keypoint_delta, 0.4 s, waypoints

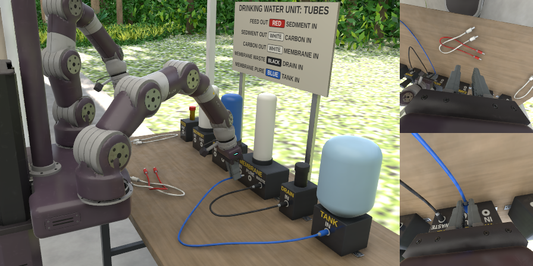R 136 575 1245, 26 96 13, -45 0 90, 13. L -238 386 1335, 29 95 -9, -41 21 89, 29. Base. Camera 636, 1 32 95, 100 -2 0

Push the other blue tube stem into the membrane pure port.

R516508488495499511506499487 L500500500500500500500500500 B500500500
